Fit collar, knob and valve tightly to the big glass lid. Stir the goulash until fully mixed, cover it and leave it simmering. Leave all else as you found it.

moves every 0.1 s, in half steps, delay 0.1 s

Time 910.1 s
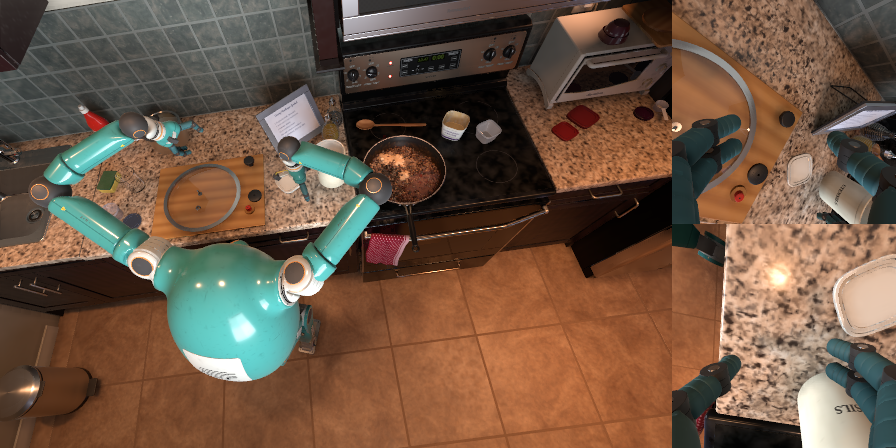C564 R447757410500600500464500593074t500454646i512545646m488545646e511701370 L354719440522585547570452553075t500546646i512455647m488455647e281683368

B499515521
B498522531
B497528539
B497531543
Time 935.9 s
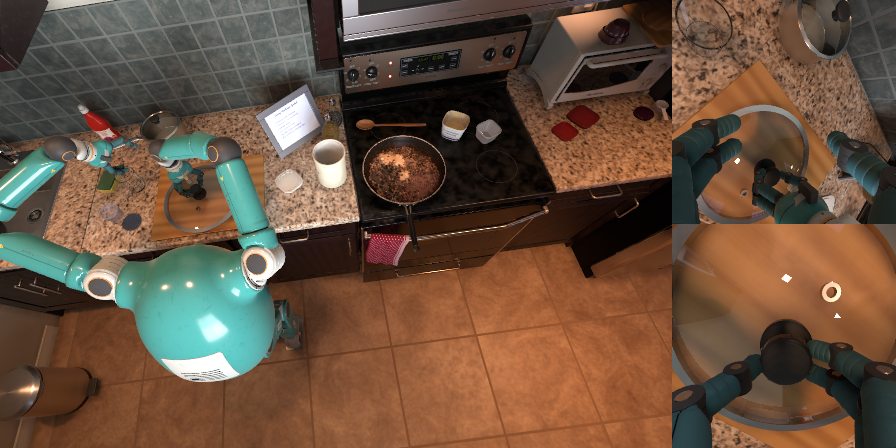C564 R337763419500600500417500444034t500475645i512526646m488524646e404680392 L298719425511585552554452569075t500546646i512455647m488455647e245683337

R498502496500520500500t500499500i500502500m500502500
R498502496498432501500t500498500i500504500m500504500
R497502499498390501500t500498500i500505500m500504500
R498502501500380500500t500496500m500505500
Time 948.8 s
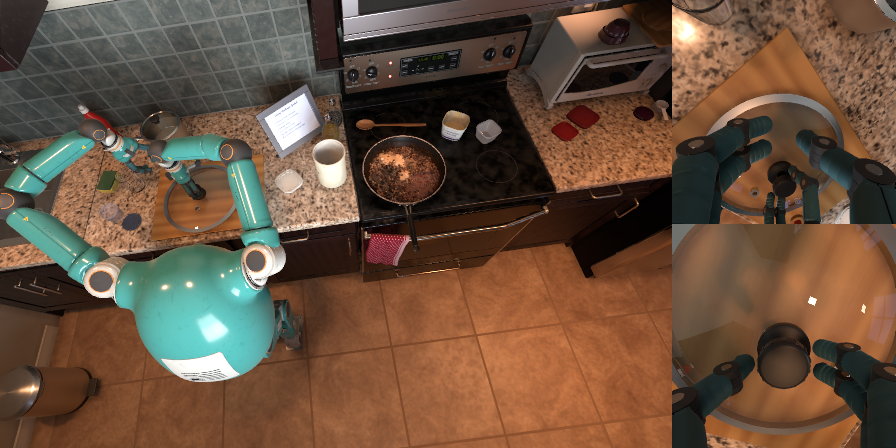C564 R337764418500600500568500427050t500466646i512532646m488533647e409694401 L303745436513598512556483581020t500519645i512482647m488482647e258685363

R500500500498382501500 L512564528470502499500e549526569
R498502501497382499500 L511560521477502498500e542524555
R501500502500382500500 L508552516484502499500
R499500498500382500500 L506548508491500500500
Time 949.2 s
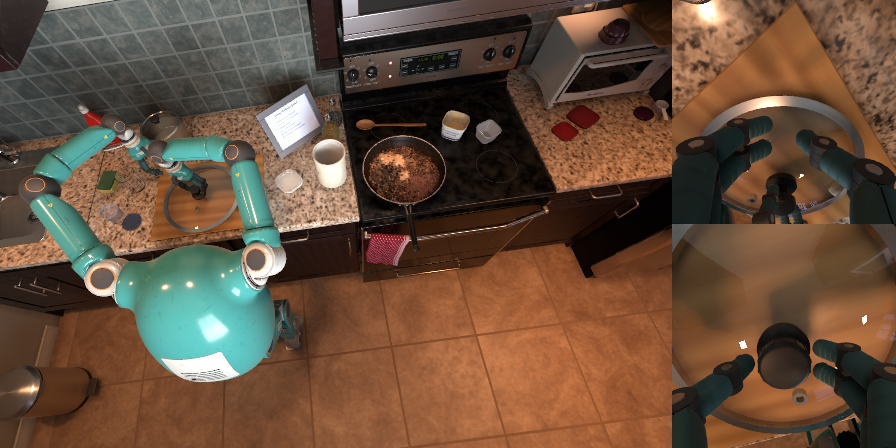C564 R337764418500600500600499496050t500466646i512532646m488533647e410697402 L305757440514599494557497582020t500519645i512482647m488482647e266689373

R499500498498382501500 L506546504496500500500
R499500498497382499500e500514504 L506544499497500499500
R501500502499382498500 L507542496
R498500501500380500500 L506540495
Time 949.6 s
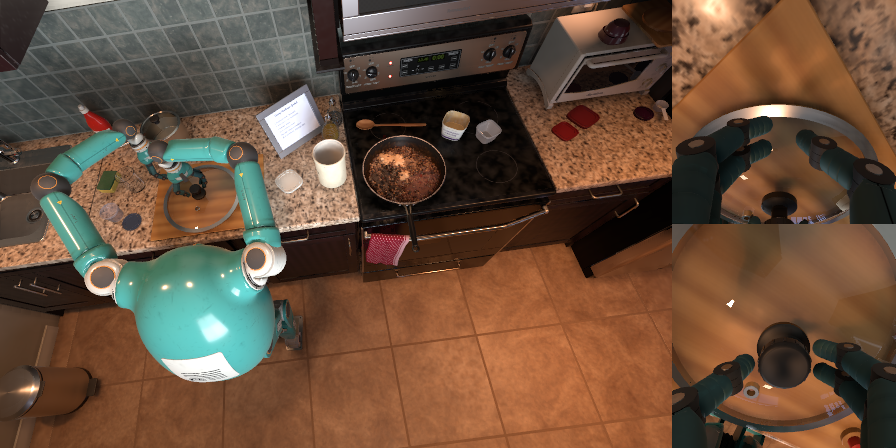C564 R337764418501600500558499582050t500466646i512532646m488533647e410701404 L306768440515598490557500582020t500519645i512482647m488482647e268695378

R500502500498380501500 L504538495
R500500500497382499500 L504528498
R500500500499382498500t500501500m500499500 L504518498
R500500500500382500500t500505499i500497500m500496499e504508503 L502514499
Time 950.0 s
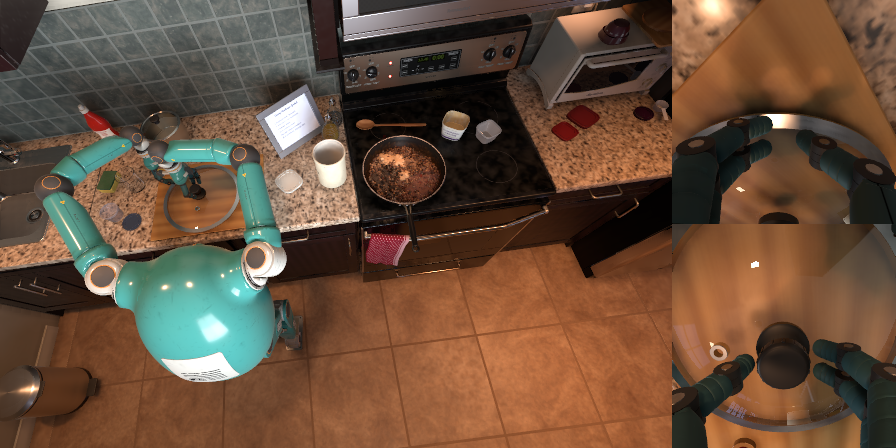C564 R337764418500600500484500599050t500466646i512532646m488533647e411705405 L307774439514598490557500582020t500519645i512482647m488482647e268697379

R500500500498382501500t500504500m500496500 L501512497
R500498500497382499500t500505500i500490501m500490500 L500508500
R500500500499390498500t500505500i500496500m500495500
R500502500500430500500t500499500i500495500m500495500
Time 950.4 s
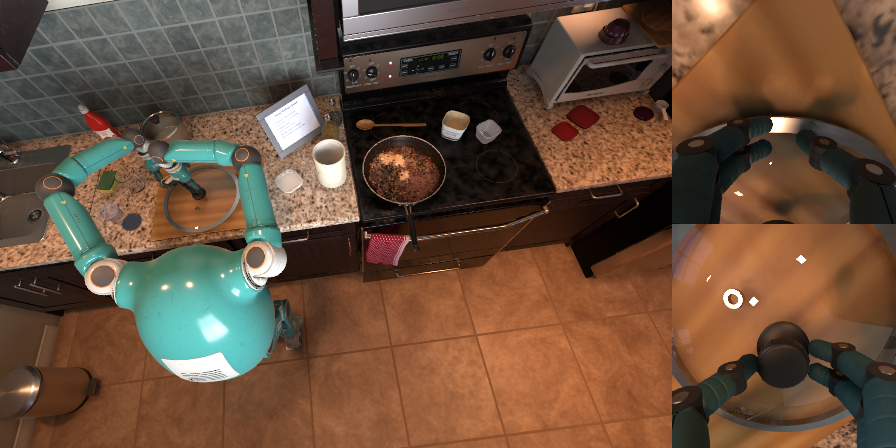C564 R337764418500600500413500550040t500470646i512527647m488527647e411707406 L308776439514598490557500582020t500519645i512482646m488482647e267698379

Rt500506498i500496499m500496499
R499500503500496500500t500519494i500487496m500487496
R500500500t500530488i500479492m500479492
Rt500532486i500477491m500477491
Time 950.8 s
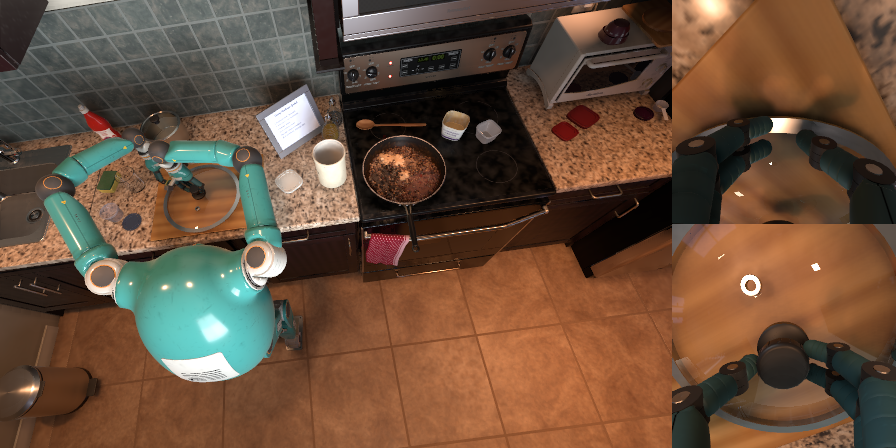C564 R337764418500600500405500531035t500472645i512524646m488524646e411709406 L307776439514598490557500582020t500519645i512482646m488482647e267698379

Ri500477492m500476492
R498500501500508500500t500526490i500481494m500480493
R498500501500544500500t500522493i500484496m500483495 L502504499
R500500500500582500500 L500508500
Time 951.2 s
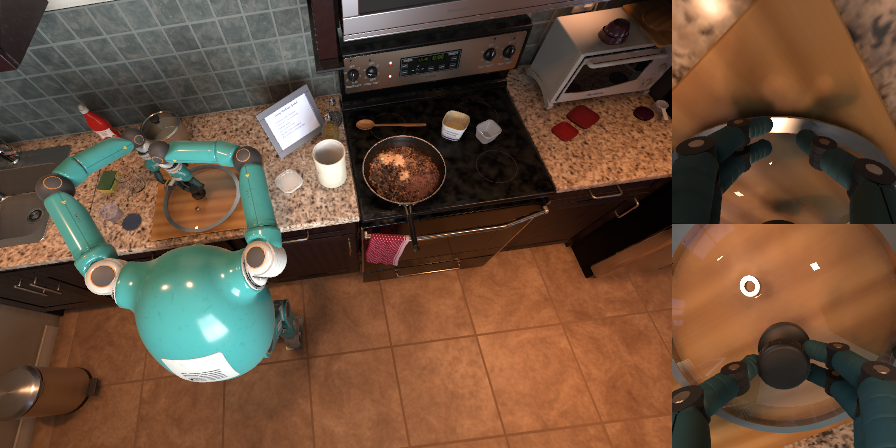C564 R337764418500600500407500537034t500473645i512524646m488524646e411709406 L308776439514598490557500582020t500519645i512482646m488482647e268698379

R500500500500598500500i500484495
R500500500500600500500e495482496
R498500501502602499500t500522492
R498500501502604499500 Li500498501
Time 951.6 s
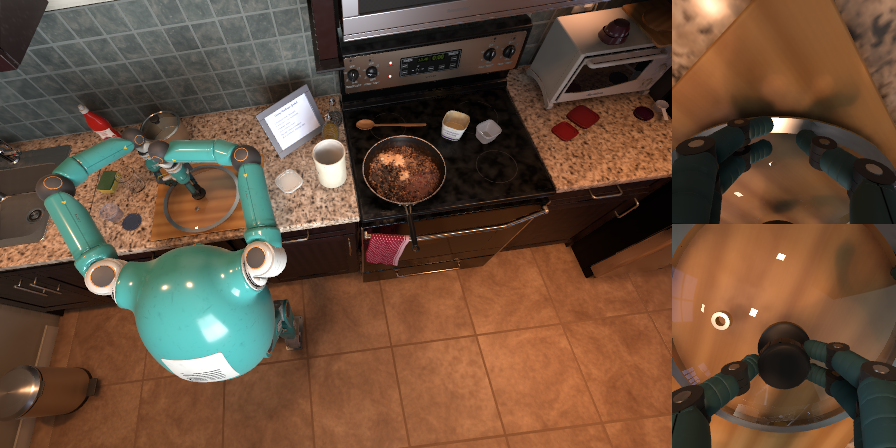C564 R337764418500600500464500593034t500473645i512524646m488524646e411705405 L308776439515598490557500582020t500519645i512483646m488482646e268698380

R500500500501604502500
R500500500501602502500
R500500500502602499500 Li500498502
R498500501502602499500 Li500497502
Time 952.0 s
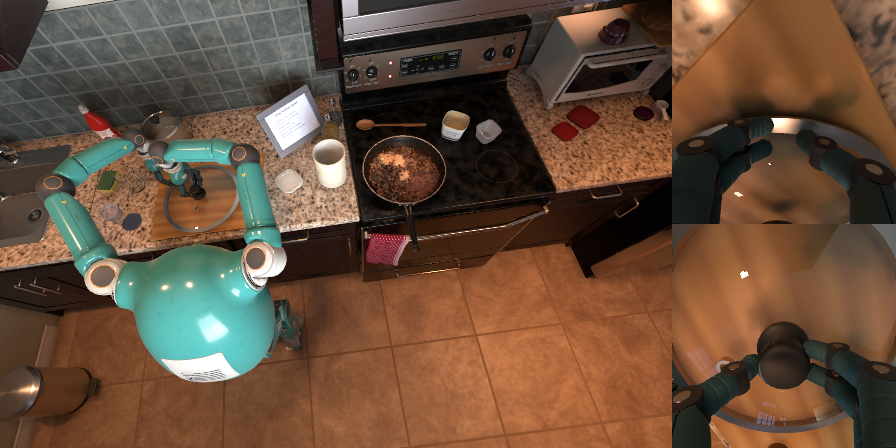C564 R337764418500600500530500595034t500473645i512524646m488525646e411704405 L308776439515598490557500582020t500519645i512483646m488482646e268698380

R498500501500602500500e496480493
R498500501501602502500
R498500501502602499500 Li500496502
R498500501502600499500
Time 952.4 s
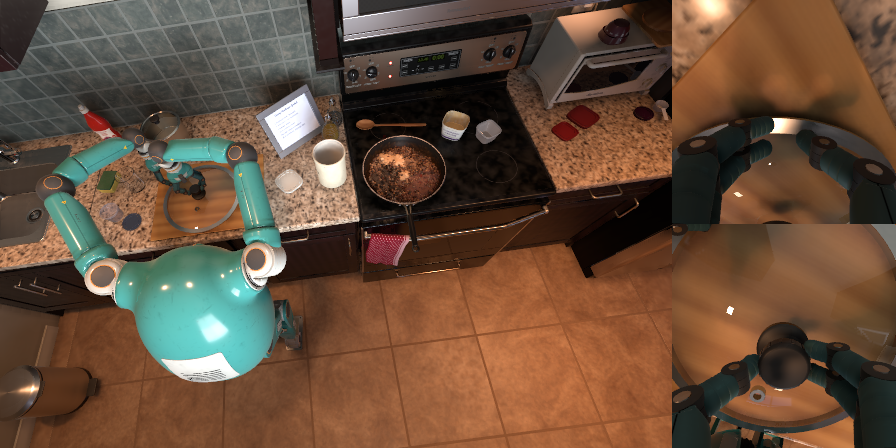C564 R337764418500600500592500539034t500473645i512524646m488525646e410699403 L308776439514598490557500582019t500519645i512484646m488482646e268698380

R498500501502582499500 Li500495502
R500500500500562500500m500482494
R501500502500554500500
R499500503500554500500 Li500495502
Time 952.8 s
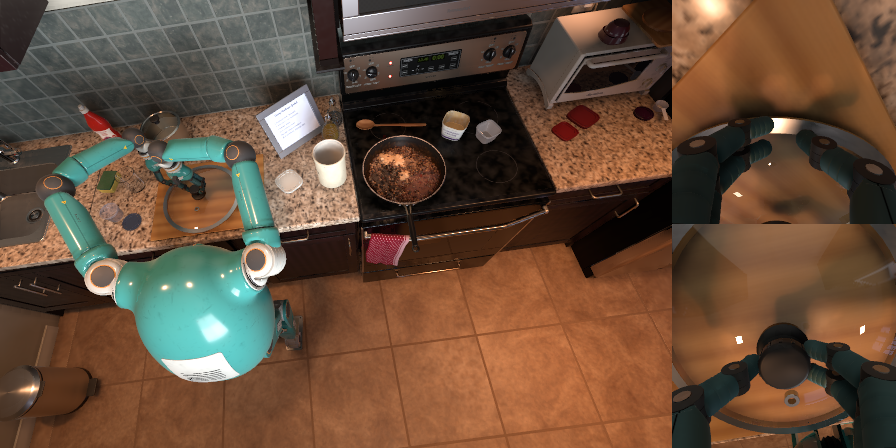C564 R337764418500600499599500487034t500473645i512524646m488525646e410697402 L308776439514598490557500582020t500519645i512483646m488482647e268698380

R499500503502554499500
R498500501502552499500t500523492i500482494m500481494 Li500494502
R498500501500552500500t500526490i500479493m500478493 L499508498
R498500501500554500500t500529488i500477491m500476491
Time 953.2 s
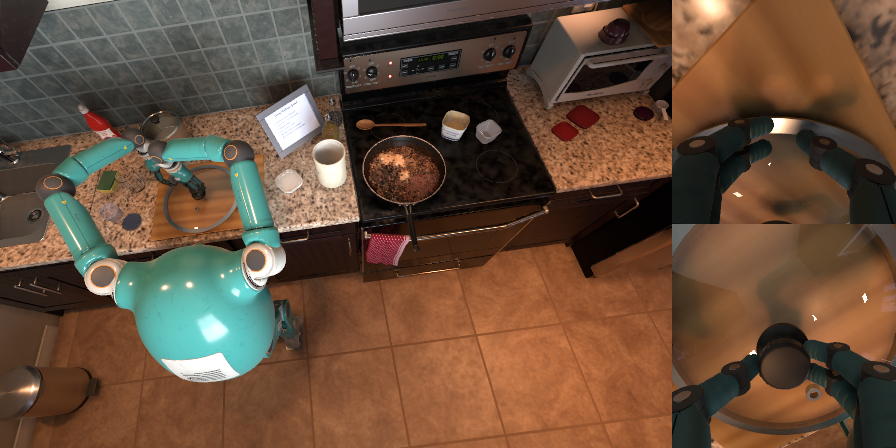C564 R337764418500600500589499454034t500473645i512524646m488525646e409696402 L308776439514599490557500582020t500519645i512483646m488482647e268698380

R501500502502554499500t500530487i500476491m500475490e496484493
R501500502502552499500
R499500503500552500500 Li500494503
R499500503500552500500
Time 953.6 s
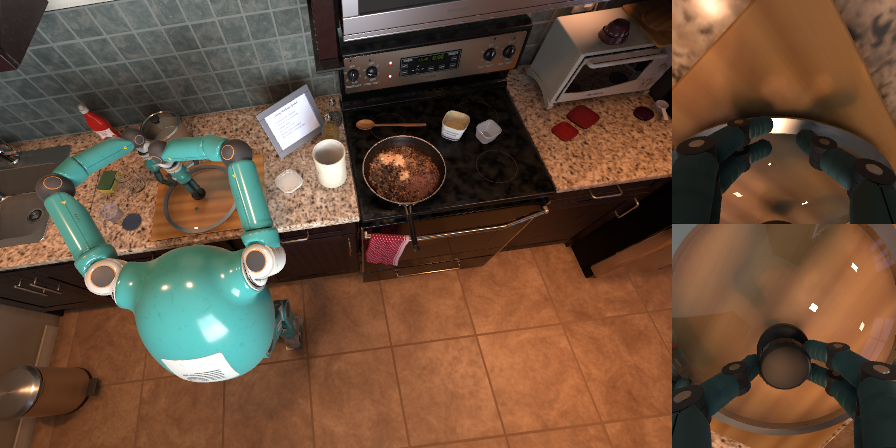C564 R337764418500600500564499423034t500474645i512524646m488525646e409693400 L308776439514599490557500582020t500519645i512483646m488482647e268698380

R498500501500554500500
R498500501502554499500 Li500494502
R498500501502554499500
R499500503500554500500
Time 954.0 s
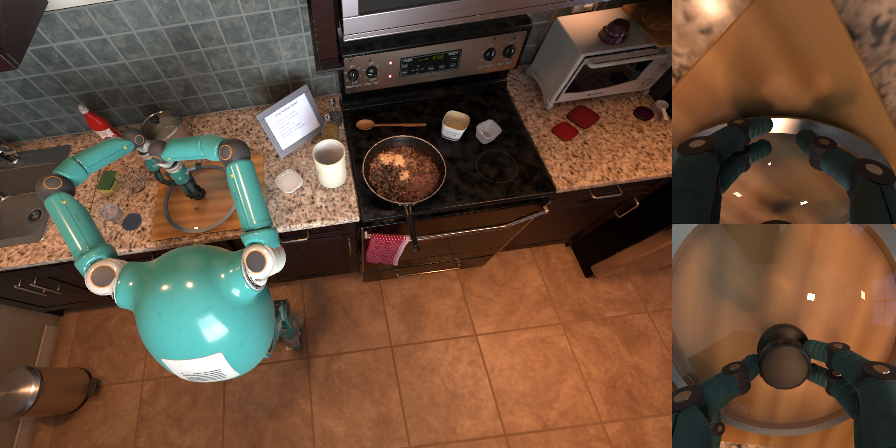C564 R337764418500600500529500404034t500474645i512524646m488525646e408691399 L308776439514599491557500582020t500519645i512482647m488482647e268698380

R499500503501554502500
R499500503503550501500 Li500493502
R499500503502538499500
R499500503500528500500
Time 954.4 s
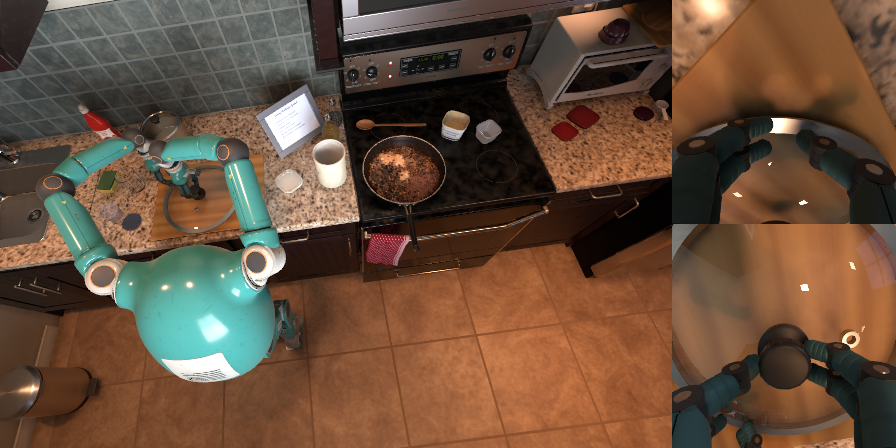C564 R337764418500600500490500400034t500474645i512524646m488525646e408689398 L308776439514599491557500582020t500519645i512483646m488482647e268698380

R500500500500492500500 L498500501500500500500
hold
L500502500
hold
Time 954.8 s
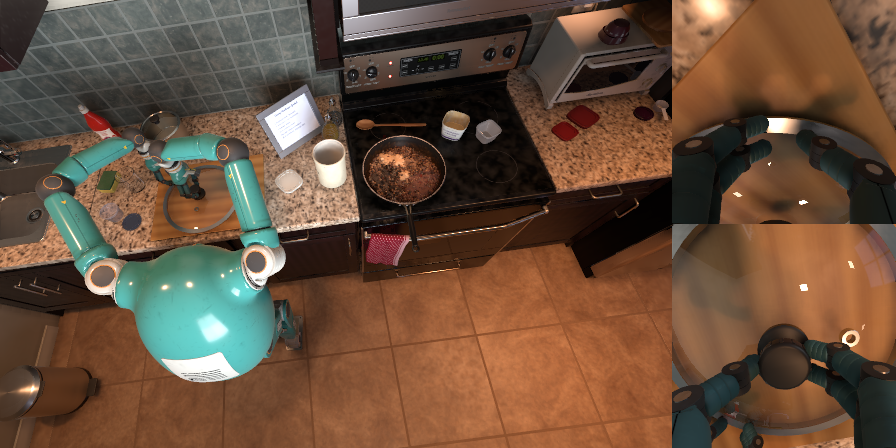C564 R337764418500600499494499400034t500474645i512524646m488525646e408689398 L308776440514599491557500582022t500519645i512479648m488482647e268698380

Li500498501
R498500501500504500500 L500504500i500499501
R498500501500516500500t500526490i500479492m500478492 L500508500i500500501
R500500500500526500500t500522493i500481494m500481494 L500510500i500501500
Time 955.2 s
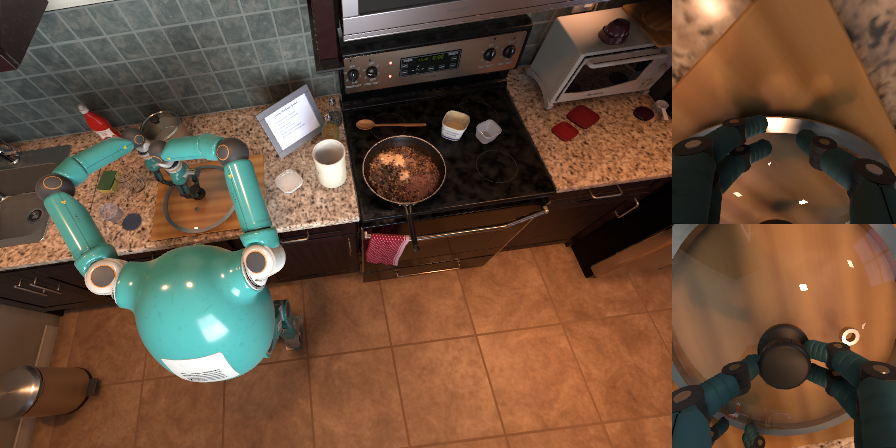C564 R337764418500600499488499401034t500474645i512524646m488525646e408689398 L308776439514599491557500582022t500519646i512479648m488482647e268698380

R500500500500530500500t500525491i500479493m500478493 Li500501500
R501500502500532500500t500529488i500477491m500476491 Li500501500
R501502502502532499500t500530487i500476491m500475491
R501502502502532499500
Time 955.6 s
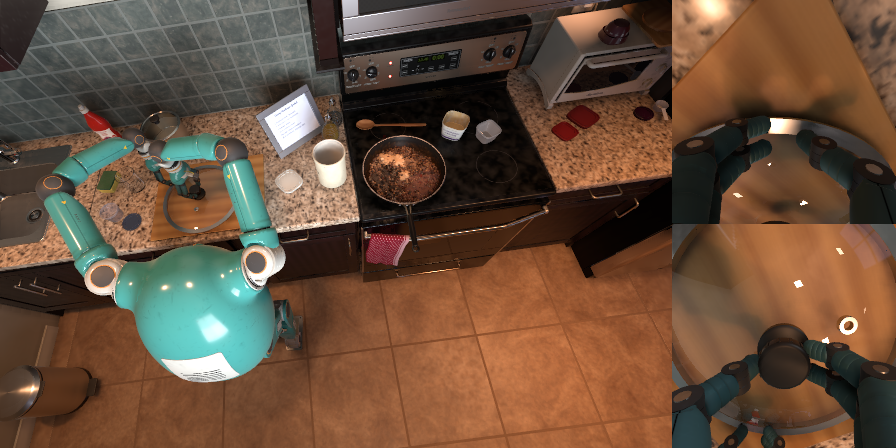C564 R337764418500600500468500405034t500473645i512524646m488525646e407688397 L308776439514599491557500582021t500519646i512481647m488482647e268698380

R501500502500534500500
R501500502500530500500 Li500500501
R501502502500518500500 Li500500501
hold
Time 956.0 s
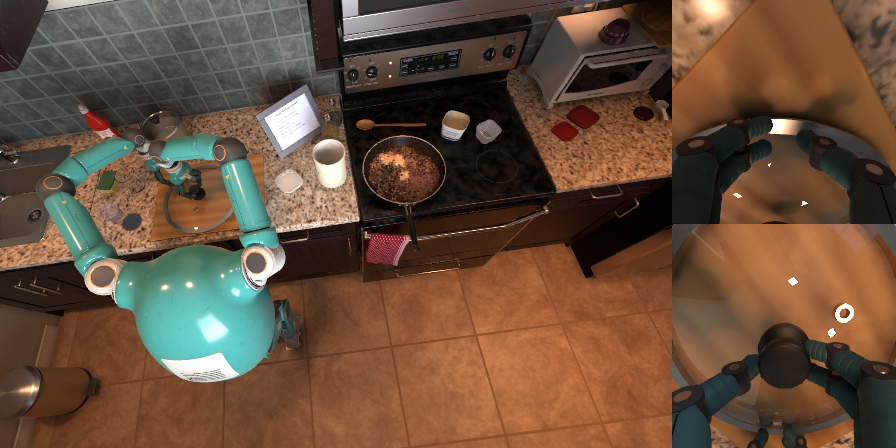C564 R337764418499600500452499412034t500473645i512524646m488525646e407687397 L308776439514599491557500582020t500519646i512483646m488482647e268698380

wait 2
Rt500519494i500485495m500484495
Rt500503499i500497499m500497499 Li500498501
Rt500499500i500501500m500501500
Rt500498500i500502500m500502500
Rt500497500i500503500m500503500 Li500497502
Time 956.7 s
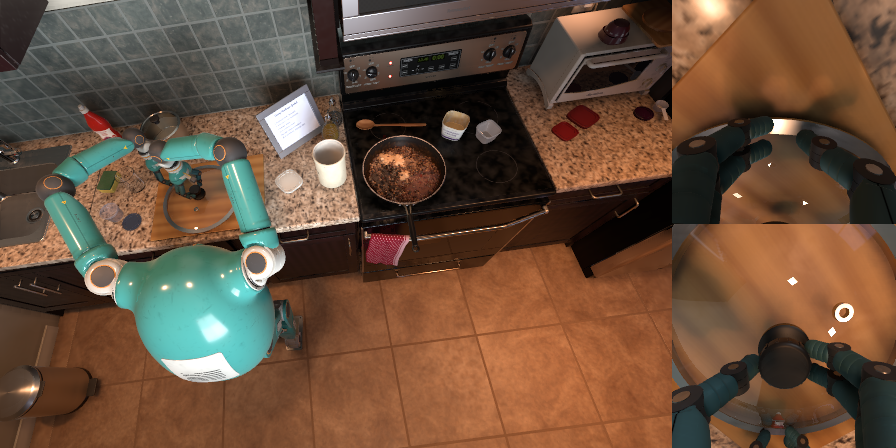C564 R337764418499600499451499413037t500472645i512525646m488526646e407687397 L308776439514599491557500582020t500519646i512483646m488482646e268698380

Rt500495500i500505500m500504500
Ri500506500m500504500
Rt500498500i500504500
L500500500
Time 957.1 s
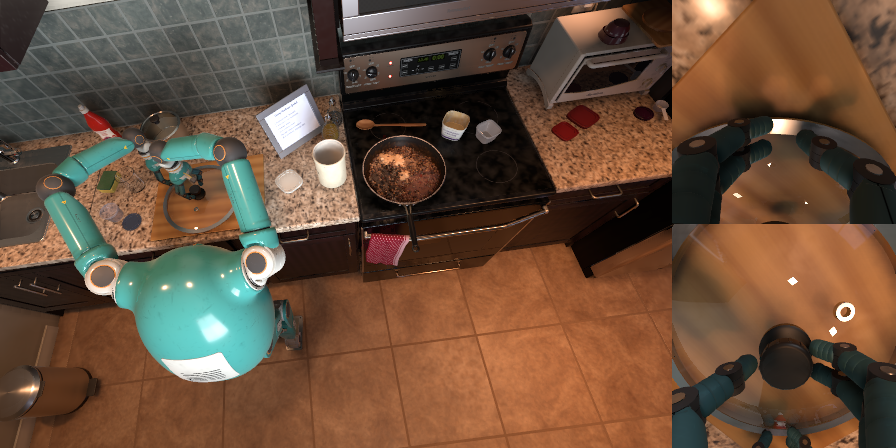C564 R337764418500600500450499413046t500468645i512530646m488531646e407687397 L308776440514599491557500582020t500519646i512483647m488482647e268698380

L497484499
L494466496501498497500i500497501
R499498498 L490456494501496497500i500500499
L483450489501492497500t500506500i500495499m500494500
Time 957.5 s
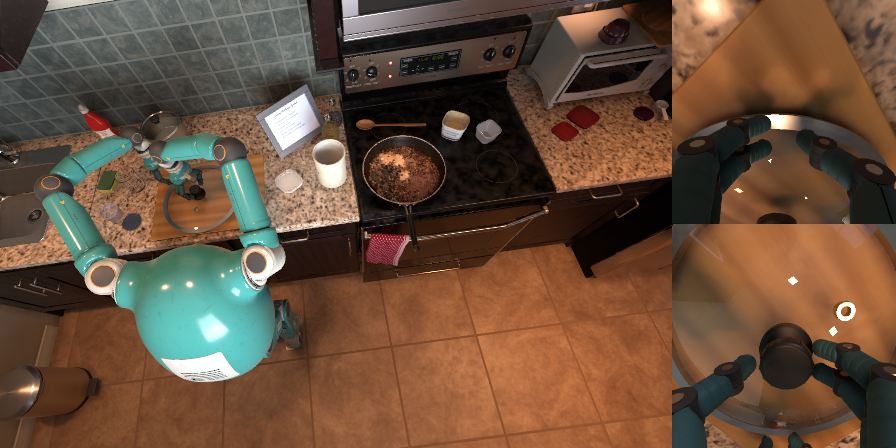C564 R337764418500600500450500413048t500467645i512532646m488532646e407687397 L307771439515598491556499583021t500519646i512480648m488482647e266696377

L470442482503486496500t500514500i500487499m500485500
R500492500 L457432473504482494500t500519500i500482500m500481500
R500472500 L444422466504478491500t500514500
R512458496500486500500i500499500 L438414462503476489500e452476428
